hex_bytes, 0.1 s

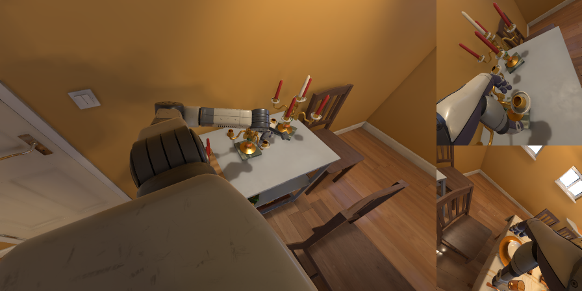R 546 285 -235, 1 100 2, 90 -1 43, 96, tips 15 -12 123, 21 106 124, 4 106 125, -13 107 122, -28 104 102. L 227 571 518, -1 100 5, -64 3 -77, 72, tips 15 -3 124, 24 -90 125, 6 -90 125, -10 -40 64, -21 -39 58. Base. Head 66 50. Camera 1601, 0 77 64, 100 0 0

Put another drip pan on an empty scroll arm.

80080080080080080000080080080080080080080080080080080080080080080078F8EF7FC8037F771A3FE800800800800800800800800800800800800800800800800800800800800
